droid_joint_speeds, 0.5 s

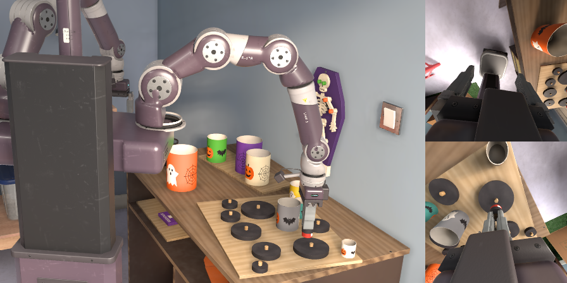R joints 85 55 26 81 1 18 -1, 99 -597 92, 0 0 -100, -100 -9 -1, 9. L joints -25 28 18 101 0 33 25, 413 22 274, 0 0 -100, 0 -100 0, 94. Torso joints 838. Base. Camera -1300 -417 807, 94 6 -33, 8 -100 3

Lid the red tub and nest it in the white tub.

[0.09, 0.52, -0.43, -0.77, 0.03, 0.67, -0.03, 1.00, 0.00, 0.00, 0.00, 0.00, 0.00, 0.00, -0.01, 0.00, 0.000, 0.000, 0.000, 0.000]
